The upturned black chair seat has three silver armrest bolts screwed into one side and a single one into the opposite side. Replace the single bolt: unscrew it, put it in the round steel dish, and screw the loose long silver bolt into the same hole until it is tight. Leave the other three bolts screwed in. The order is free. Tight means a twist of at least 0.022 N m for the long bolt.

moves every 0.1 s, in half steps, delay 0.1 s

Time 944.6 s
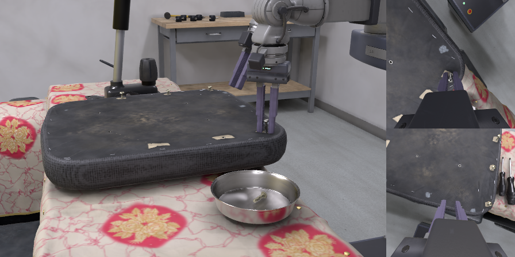C518 R527567539458588478453500588022e575511565 L538574469500600500585500447012e561511479

L500498503500570500500
hold
hold
L500498500500500500500
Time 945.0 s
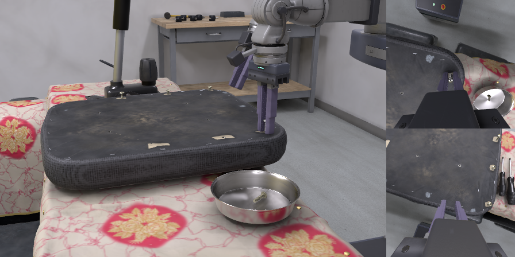C518 R527567539458588478453500588022e575511565 L537574469500600500556500417012e561511479

hold
hold
L500498503499498502510
L500498503500488500505
L502498501500450500500
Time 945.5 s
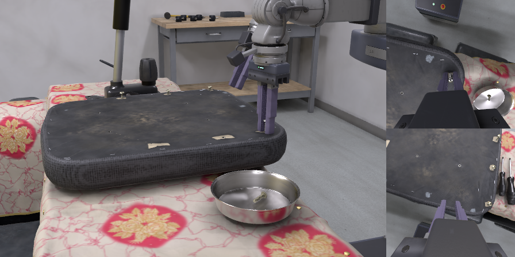C518 R527567539458588478453500588022e575511565 L537574469500600500558500419012e561511479

L502498501500410500500
L502498501500388500500
L500498500500384500500
L500498500500384500500
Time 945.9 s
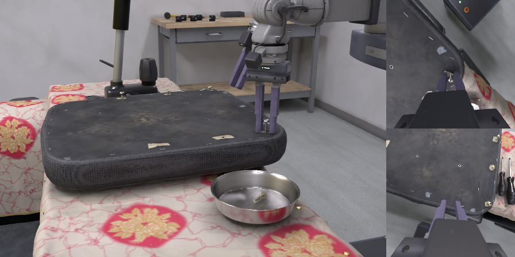C518 R527567539458588478453500588022e575511565 L538574469500600500597500478017e561511479

L500498500500384500500
L502498501500384500500
L500498500500384500500
L500498500500384500500
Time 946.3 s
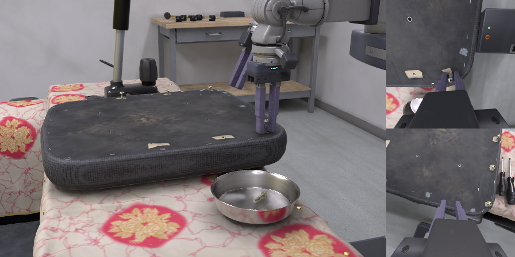C518 R527567539458588478453500588022e575511565 L538574469500600500582500557017e561511479

L500498500500384500500
L502498501500384500500
L502498501500384500500
L499498502500384500500
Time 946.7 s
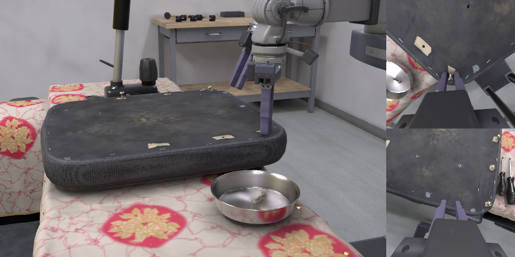C518 R527567539458588478453500588022e575511565 L538574469500600500514500599017e561511479

L499498502500384500500
L500498500500384500500
L502498501500384500500
L502498501500382500500
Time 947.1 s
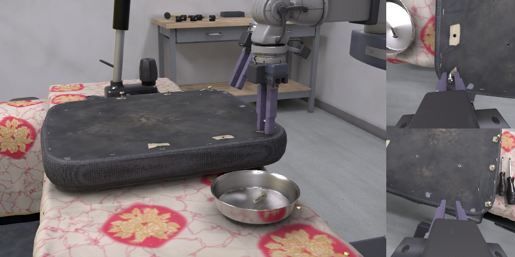C518 R527567539458588478453500588022e575511565 L537574469500600500436500577017e561511479

L500498500500382500500
L500498500500386500500
L500498500499384502500
L502498501499384502500
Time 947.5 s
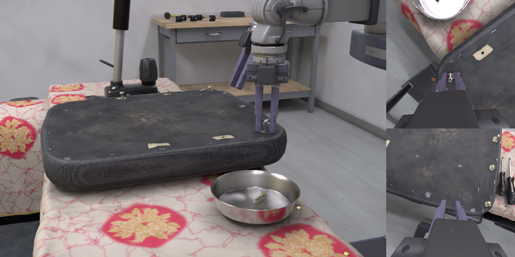C518 R527567539458588478453500588022e575511565 L537574469500600500400500504017e561511479

L502498501502382501500
L500498500502384501500
L500498500500384500500
L500498500500384500500
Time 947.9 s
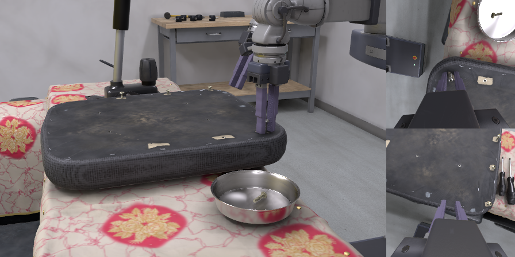C518 R527567539458588478453500588022e575511565 L537574469500600500430500428017e561511479

L500498500500384500500
L500498500500384500500
L502498501500392500500
L502498501500430500500
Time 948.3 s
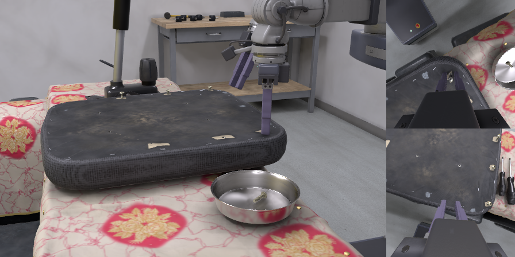C518 R527567539458588478453500588022e575511565 L537574469500600500504500400017e561511479

L500498500500472500500
L500498500
hold
L502498501499502502492
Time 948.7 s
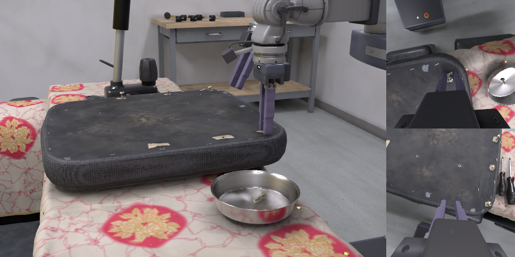C518 R527567539458588478453500588022e575511565 L537574469500600500516500401017e561511478

hold
L500498500500512500500
L500498500500550500500
L500498500500590500500
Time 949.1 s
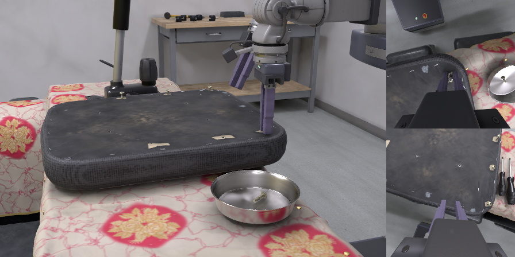C518 R527567539458588478453500588022e575511565 L538574469500600500501500400013e561511479

L499498502500610500500
L499498502500616500497
L499498502500616500497
L502498501500616500497
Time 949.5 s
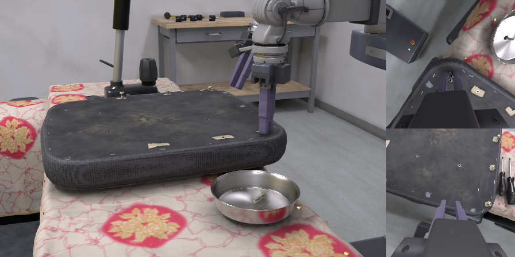C518 R527567539458588478453500588022e575511565 L538574469500600500429500430012e561511478

L502498501498618499500
L500498503500618500500
L499498502500616500500
L499498502500616500500
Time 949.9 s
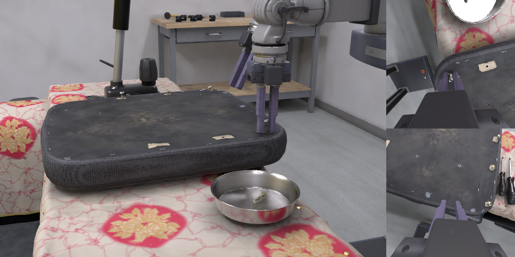C518 R527567539458588478453500588022e575511565 L537574469500600500400500506012e561511478

L502498501500616500500
L502498501500616500500
L502498501500616500500
L500498503498616499500
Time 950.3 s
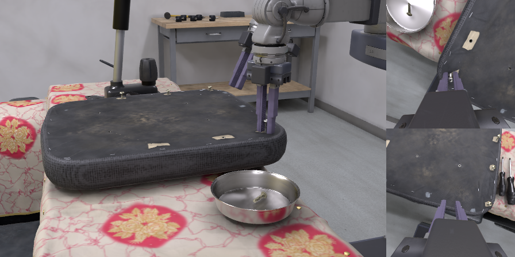C518 R527567539458588478453500588022e575511565 L538574469500600500437500578012e561511478

L500498503500616500500
L500498500500616500500
L500498500500616500500
L502498501499616502500
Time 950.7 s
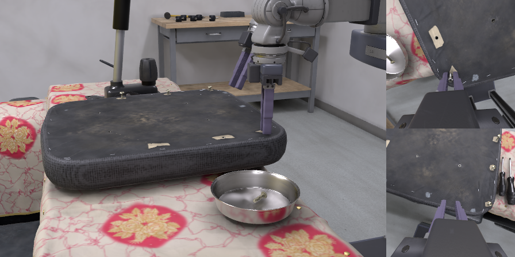C518 R527567539458588478453500588022e575511565 L537574469500600500516500599012e561511478

L502498501499616502500
L502498501500614500500
L502498501498614499500
L500498500500616500500
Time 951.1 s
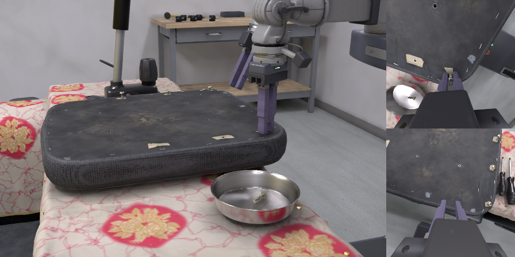C518 R527567539458588478453500588022e575511565 L538574469500600500584500555012e561511479

L500498500500616500500
L502498501500616500500
L500498503499616502500
L499498502499616502500
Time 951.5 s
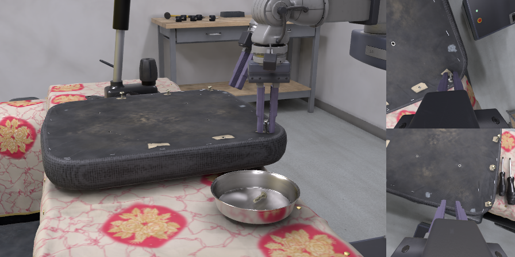C518 R527567539458588478453500588022e575511565 L538574469500600500597500475012e561511479

L500498500500616500500
L502498501500608500500
L502498501500570500500
L500498500500528500500
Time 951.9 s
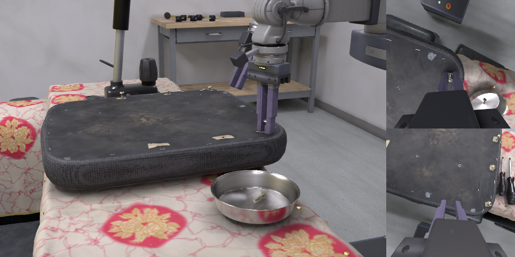C518 R527567539458588478453500588022e575511565 L538574469500600500557500418012e561511479

hold
hold
L500498503500496500505
L500498503500488500500
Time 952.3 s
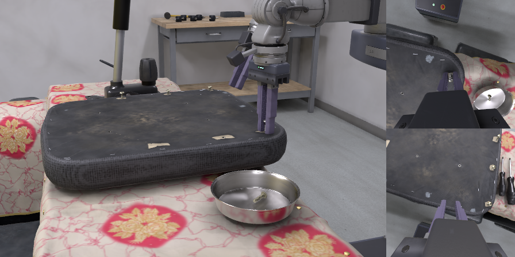C518 R527567539458588478453500588022e575511565 L538574469500600500556500417012e561511478

L500498500500450500500
L500498500500410500500
L500498500500390500500
L502498501500386500500
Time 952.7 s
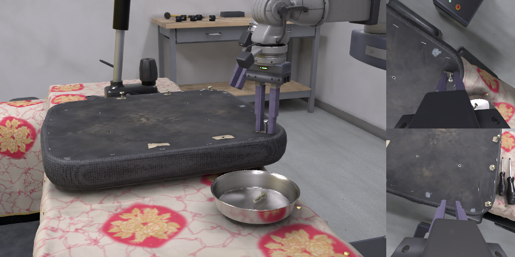C518 R527567539458588478453500588022e575511565 L537574469500600500590500457017e561511478

L502498501500384500500
L502498501500382500500
L500498500500384500500
L500498500500384500500
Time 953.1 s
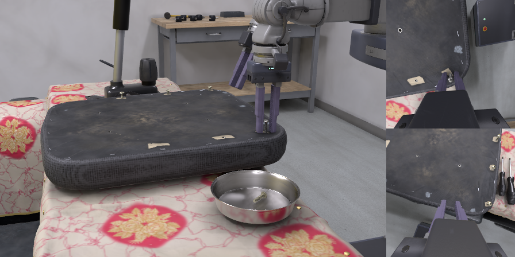C518 R527567539458588478453500588022e575511565 L538574469500600500592500538017e561511478

L500498500500384500500
L502498501500384500500
L500498503500384500500
L499498502500384500500
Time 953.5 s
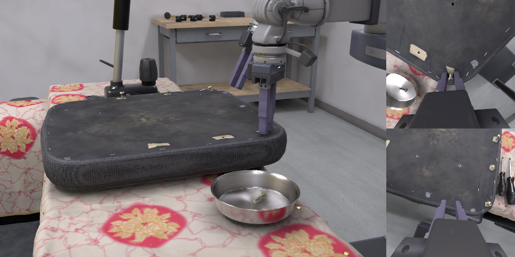C518 R527567539458588478453500588022e575511565 L538574469500600500533500594017e561511479

L500498500500384500500
L500498500500384500500
L502498501500384500500
L502498501500384500500
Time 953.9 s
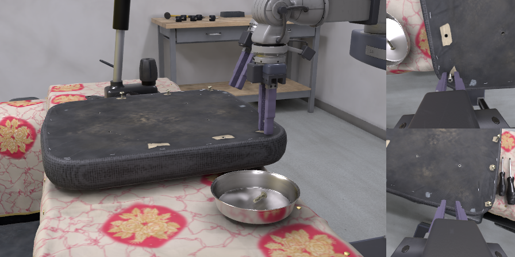C518 R527567539458588478453500588022e575511565 L537574469500600499453500588017e561511479

L500498500502384501500
L500498500502384501500
L500498500500384500500
L502498501500382500500
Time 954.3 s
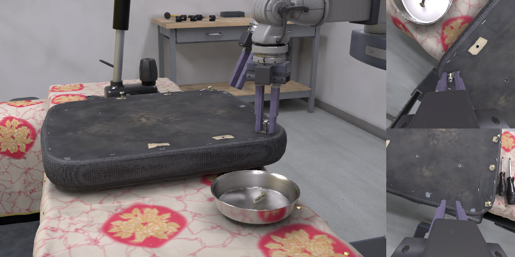C518 R527567539458588478453500588022e575511565 L537574469500600500403500524017e561511479

L500498500500384500500
L500498500500384500500
L500498500500386500500
L502498501502384501500
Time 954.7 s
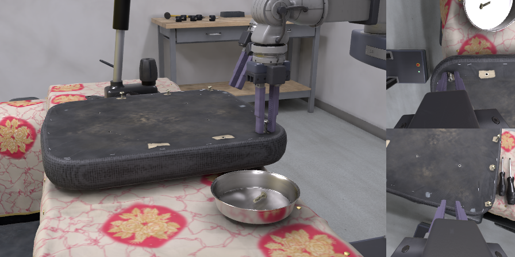C518 R527567539458588478453500588022e575511565 L537574469500600500417500445017e561511479

L502498501502384501500
L500498500500384500500
L500498500500382500500
L500498500500390500500
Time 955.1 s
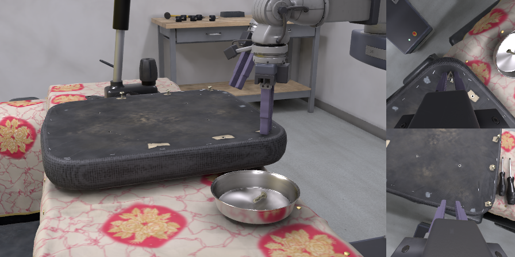C518 R527567539458588478453500588022e575511565 L537574469500600500486500401017e561511478

L502498501500430500500
hold
hold
hold
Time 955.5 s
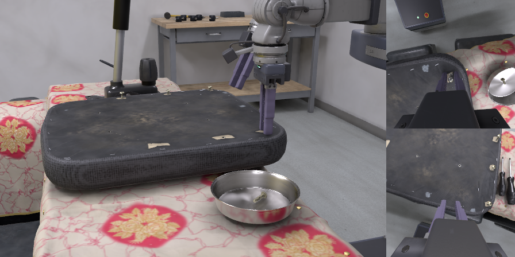C518 R527567539458588478453500588022e575511565 L538574469500600500516500401017e561511478

L500498500500502500492
L500498500500512500500
L500498500500550500500
L500498500499590502500
L500498500499610502500
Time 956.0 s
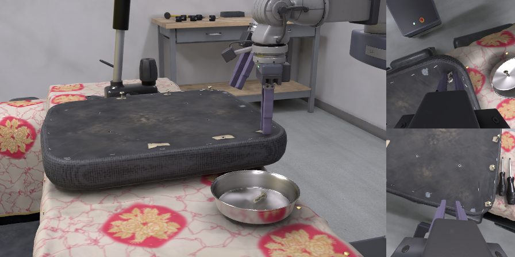C518 R527567539458588478453500588022e575511565 L537574469500600500482500402013e561511478

L502498501500614500500
L502498501498616499500
L502498501498616499500
L500498500500616500500
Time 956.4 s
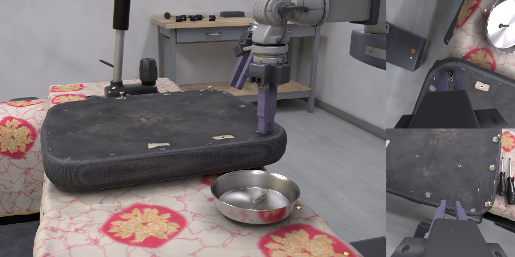C518 R527567539458588478453500588022e575511565 L538574469500600499416499446013e561511479

L499498502500616500500
L499498502500616500500
L502498501500616500500
L502498501500616500500
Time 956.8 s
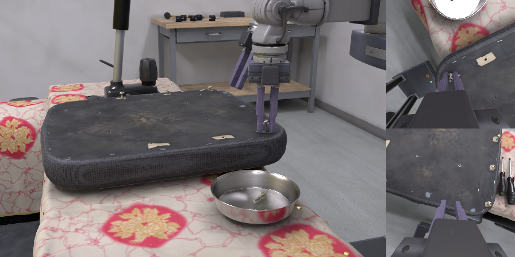C518 R527567539458588478453500588022e575511565 L537574469500600500404500526013e561511478

L500498500500616500500
L500498500498616499500
L500498500498616499500
L500498503499616502500
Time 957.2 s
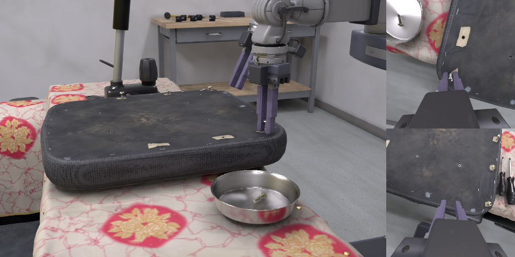C518 R527567539458588478453500588022e575511565 L538574469500600500455500589013e561511479

L500498503500616500500
L500498500500616500500
L500498500500616500500
L502498501500616500500
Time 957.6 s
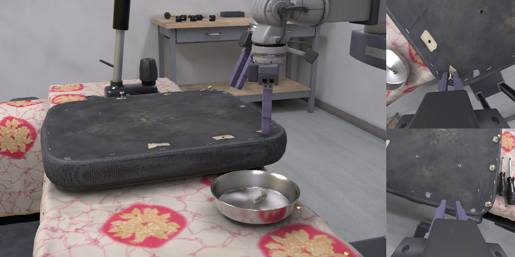C518 R527567539458588478453500588022e575511565 L537574469500600500535500594013e561511478

L500498503499618502500
L500498503499616502500
L500498500500616500500
L502498501498616499500
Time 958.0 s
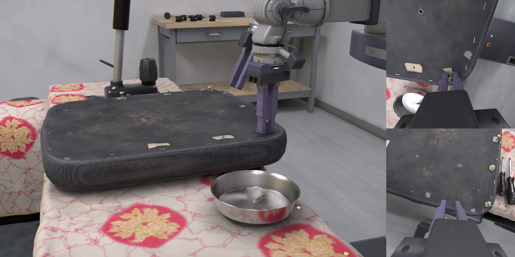C518 R527567539458588478453500588022e575511565 L537574469500600500593500537013e561511478

L502498501500616500500
L500498503500614500500
L499498502500616500500
L500498500499616502500
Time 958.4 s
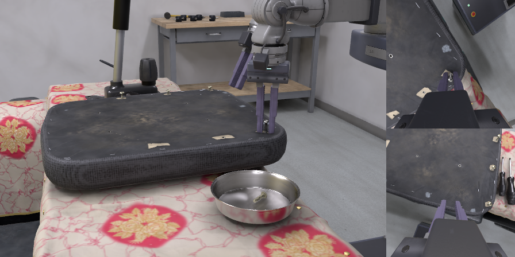C518 R527567539458588478453500588022e575511565 L537574469500600500590500456012e561511479

L502498501500608500500
L502498501500570500500
L500498503500528500500
hold
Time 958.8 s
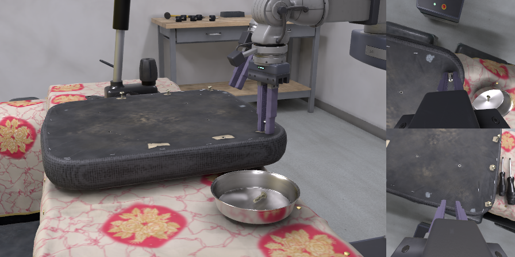C518 R527567539458588478453500588022e575511565 L537574469500600500556500417012e561511479

hold
L502498501500498500510
L500498500500488500505
L500498500500450500500
L502498501500410500500
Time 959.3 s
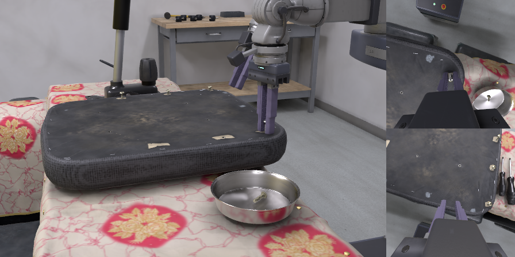C518 R527567539458588478453500588022e575511565 L537574469500600500562500421012e561511478

L500498503500388500500
L500498500500386500500
L500498500500384500500
L500498500500384500500
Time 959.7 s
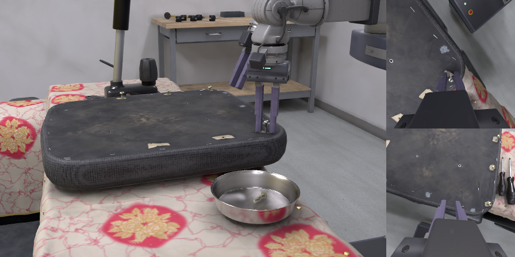C518 R527567539458588478453500588022e575511565 L537574469500600500599500488017e561511478

L502498501500384500500
L502498501500384500500
L500498500500384500500
L500498500500384500500
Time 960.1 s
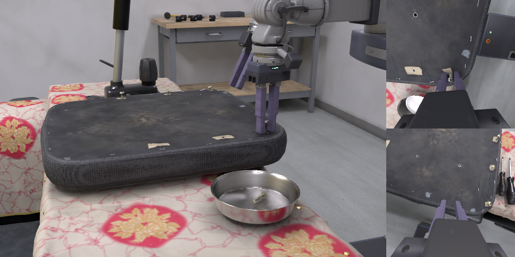C518 R527567539458588478453500588022e575511565 L538574469500600500576500565017e561511479

L500498500500386500500
L502498501500384500500
L500498500500384500500
L500498500500384500500
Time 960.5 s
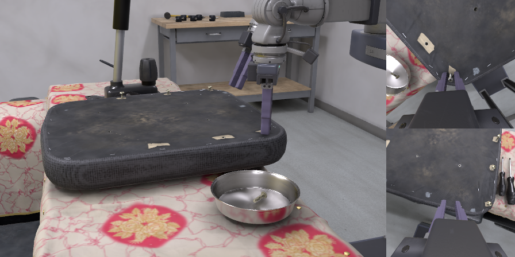C518 R527567539458588478453500588022e575511565 L538574469500600500503500600017e561511479

L500498500500384500500
L502498501500386500500
L502498501500384500500
L500498500500384500500
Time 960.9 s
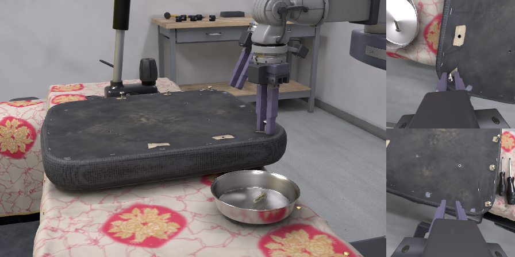C518 R527567539458588478453500588022e575511565 L538574469500600500428500570017e561511479

L500498500502384501500
L500498500502384501500
L502498501500382500500
L500498503500384500500
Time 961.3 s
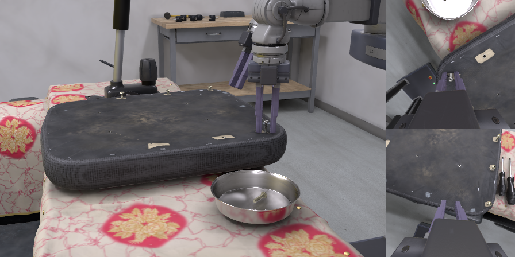C518 R527567539458588478453500588022e575511565 L538574469500600500400500493017e561511478

L499498502500386500500
L500498500500384500500
L500498500500382500500
L502498501500384500500
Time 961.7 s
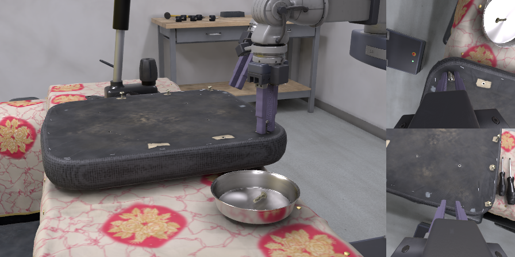C518 R527567539458588478453500588022e575511565 L537574469500600500438500422017e561511478

L500498500500384500500
L500498500500392500500
L500498500499430502500
L502498501499472502500
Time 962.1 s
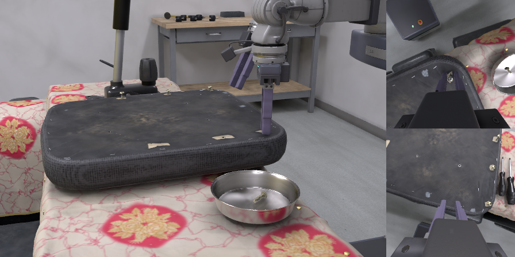C518 R527567539458588478453500588022e575511565 L537574469500600500511500401017e561511478

hold
hold
L500498500500504500492
L500498500500514500500
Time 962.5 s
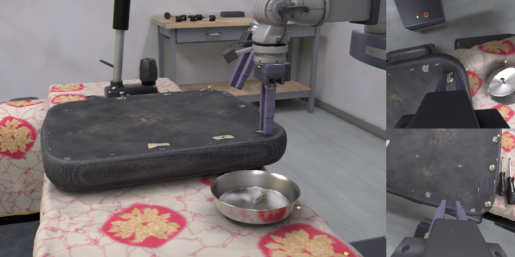C518 R527567539458588478453500588022e575511565 L538574469499600500516500401017e561511479

L500498500500550500500
L502498501500590500500
L502498501500612500500
L502498501498616499500
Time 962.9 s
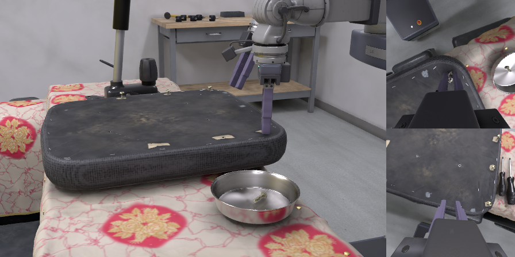C518 R527567539458588478453500588022e575511565 L537574469499600500472500404012e561511478

L502498501498616499500
L500498500500616500500
L500498500500618500500
L500498500500616500500
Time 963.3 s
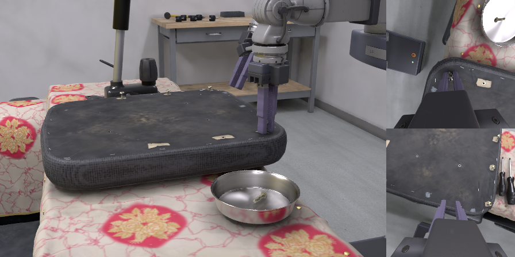C518 R527567539458588478453500588022e575511565 L537574469499600500410500455012e561511478

L502498501498618499500
L502498501498616499500
L500498500500614500500
L499498502500616500500
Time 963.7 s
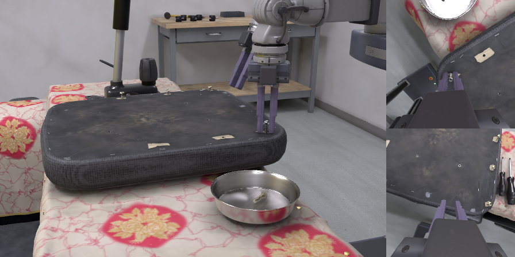C518 R527567539458588478453500588022e575511565 L538574469500600500407500536012e561511479

L499498502500618500500
L502498501500618500500
L502498501500616500500
L500498500498616499500
